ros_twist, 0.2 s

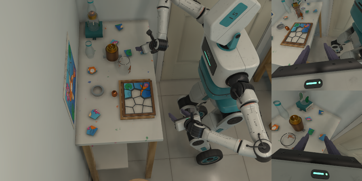R 437 -295 948, 24 -64 -72, -94 -35 -1, 69. L 338 183 907, 13 -75 -64, -99 -17 0, 65. Base. Camera 737 962 2433, -11 -53 -84, -98 18 2

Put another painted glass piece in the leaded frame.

right_twist: {linear: {x: -0.059, y: -0.200, z: -0.082}, angular: {x: 0.09, y: 0.03, z: -0.16}}
right_gripper: {position: 0.069}
left_twist: {linear: {x: 0.000, y: 0.000, z: 0.000}, angular: {x: 0.00, y: 0.00, z: 0.00}}
left_gripper: {position: 0.065}
cmd_vel: {linear: {x: 0.000, y: 0.000}, angular: {z: 0.00}}
